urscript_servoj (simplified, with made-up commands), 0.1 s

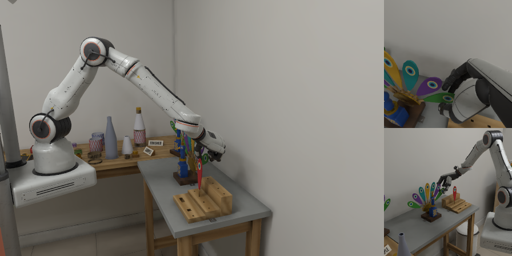R joints 49 32 101 -97 -51 125, 607 -325 173, 22 47 -86, 93 -37 3, 33, tips 21 39 176, 34 94 178, 9 94 178, -14 57 93, -31 56 85. Torso joints 542. Base. Camera -216 -1137 578, 66 72 -23, 74 -67 0
servoj([0.8517, 0.5551, 1.7604, -1.6912, -0.8898, 2.1771])
rq_move(193)
set_thumb([0.021, 0.039, 0.176])
set_index([0.034, 0.094, 0.178])
set_middle([0.009, 0.094, 0.178])
set_ring([-0.014, 0.057, 0.093])
set_little([-0.031, 0.056, 0.085])
set_torso([0.542])
set_base([0.000, 0.000, 0.0000])

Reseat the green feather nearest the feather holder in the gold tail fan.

servoj([0.8686, 0.5457, 1.7373, -1.7199, -0.9182, 2.2211])
rq_move(140)
set_thumb([0.021, 0.023, 0.176])
set_index([0.034, 0.110, 0.178])
set_middle([0.009, 0.110, 0.178])
set_little([-0.030, 0.056, 0.085])
set_base([0.000, 0.000, -0.0003])
